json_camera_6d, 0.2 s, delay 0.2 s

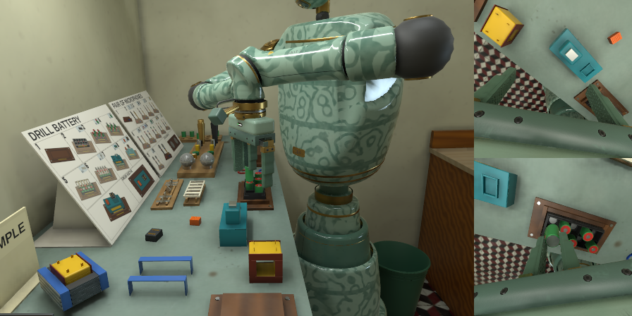R 34 17 926, 4 96 29, -47 -24 85, 21. L 31 31 720, 3 96 29, -47 -24 85, 110. Base. Camera 1198, -3 -96 -29
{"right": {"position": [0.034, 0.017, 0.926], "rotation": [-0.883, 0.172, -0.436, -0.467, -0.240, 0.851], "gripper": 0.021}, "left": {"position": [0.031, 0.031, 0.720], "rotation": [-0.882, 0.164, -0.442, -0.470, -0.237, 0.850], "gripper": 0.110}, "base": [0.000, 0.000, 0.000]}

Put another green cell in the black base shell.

{"right": {"position": [0.035, 0.023, 0.929], "rotation": [-0.883, 0.170, -0.436, -0.467, -0.238, 0.852], "gripper": 0.000}, "left": {"position": [0.031, 0.031, 0.720], "rotation": [-0.882, 0.164, -0.442, -0.470, -0.237, 0.850], "gripper": 0.110}, "base": [0.000, 0.000, 0.000]}
